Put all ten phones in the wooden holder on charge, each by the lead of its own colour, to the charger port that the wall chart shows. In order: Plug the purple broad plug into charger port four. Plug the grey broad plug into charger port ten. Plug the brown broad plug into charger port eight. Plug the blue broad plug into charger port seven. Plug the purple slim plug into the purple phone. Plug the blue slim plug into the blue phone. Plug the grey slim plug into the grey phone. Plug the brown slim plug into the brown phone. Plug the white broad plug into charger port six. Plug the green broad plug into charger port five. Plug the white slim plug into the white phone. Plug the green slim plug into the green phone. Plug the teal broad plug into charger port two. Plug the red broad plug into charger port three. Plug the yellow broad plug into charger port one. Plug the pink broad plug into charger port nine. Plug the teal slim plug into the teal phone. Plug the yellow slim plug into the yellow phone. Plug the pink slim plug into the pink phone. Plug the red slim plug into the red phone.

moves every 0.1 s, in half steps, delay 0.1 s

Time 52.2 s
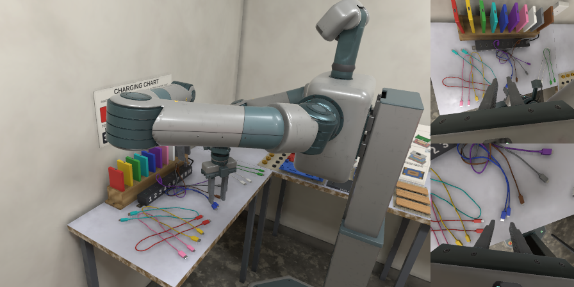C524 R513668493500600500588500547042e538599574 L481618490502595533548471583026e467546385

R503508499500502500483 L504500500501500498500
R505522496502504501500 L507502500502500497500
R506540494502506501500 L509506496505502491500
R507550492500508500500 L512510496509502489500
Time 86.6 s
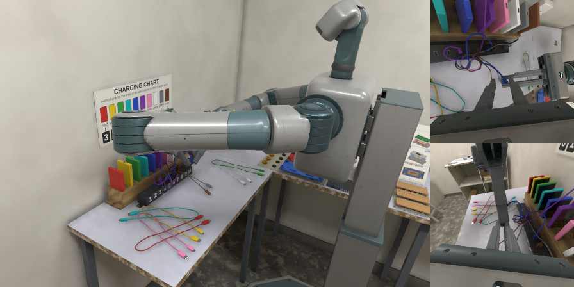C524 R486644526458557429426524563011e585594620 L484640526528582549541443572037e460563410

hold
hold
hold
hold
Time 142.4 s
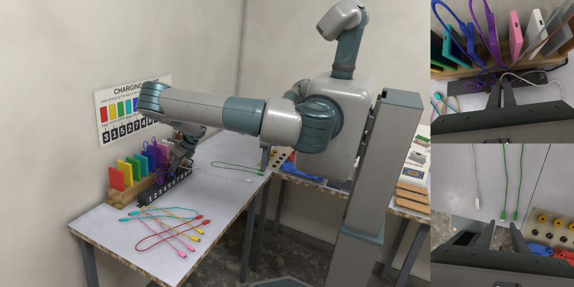C524 R572669568500600500540500592042e625583632 L462663538460589523550500587007e464557455

L495500490
L493500489
L493500489
L491500488
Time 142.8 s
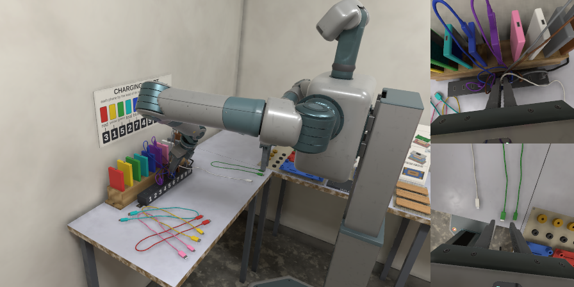C524 R572669568500600500540500592042e625583632 L461663537460589523550500587007e464557454

L493498489
L495498490
L499498495
L501500498
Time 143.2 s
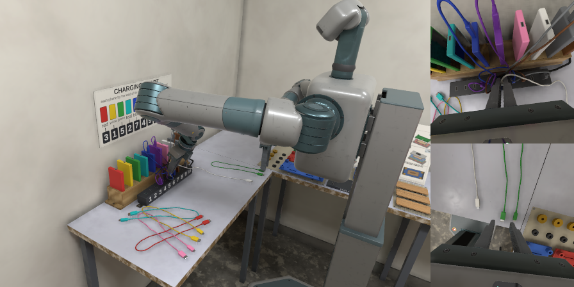C524 R572669568500600500540500592042e625583632 L460663536460589523550500587007e463557453

L502500501
L503500502
L503502499
L503506499
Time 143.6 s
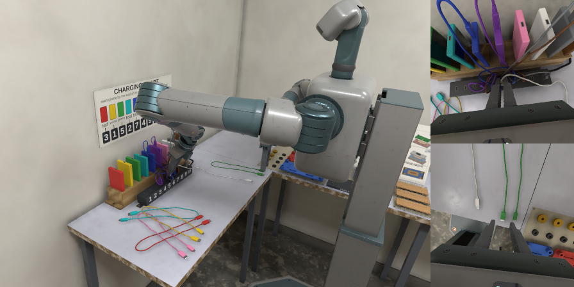C524 R572669568500600500540500592042e625583632 L460664536460589523550500587007e463557453

L504506498
hold
L505502496
L506502494
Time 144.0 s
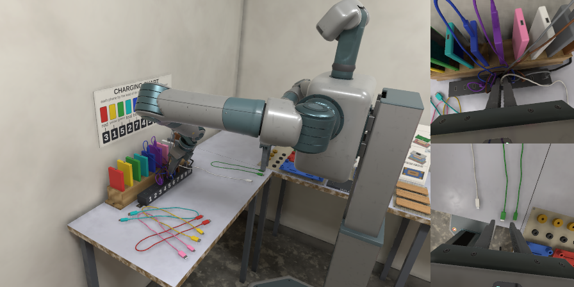C524 R572669568500600500540500592042e625583632 L460664536460589523550500587007e464558453

L506502494499500495500
L505502496495500490500
L502504497489500479500
L498506499485500475500e505484515
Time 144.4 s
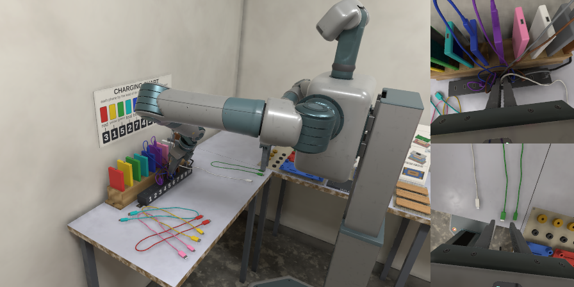C524 R572669568500600500540500592042e625583632 L460664536461589522550500587007e463557453

L497508501486500473500
L497508501489500479500
L498508499494500487500
hold
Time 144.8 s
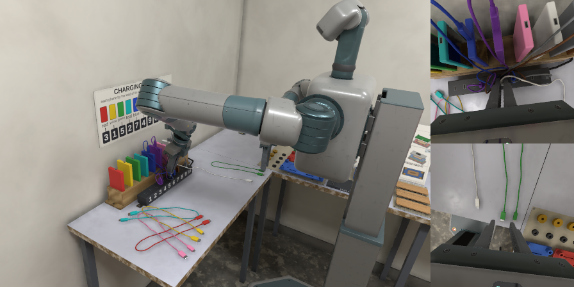C524 R573669568500600500540500592042e625583632 L460665536473595515550500587007e464555455

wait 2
L501506498
hold
L501508498
L501514498
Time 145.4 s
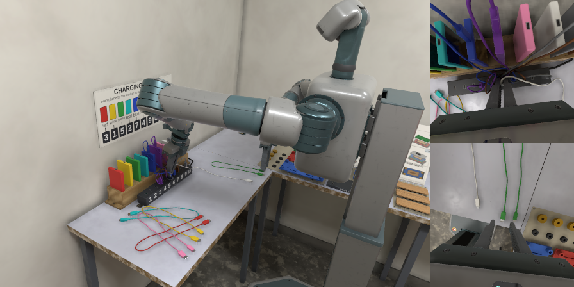C524 R572669568500600500540500592042e625583632 L459665536476596514550500587007e464555455

L501520498
L501526498
L501530498
L501528498
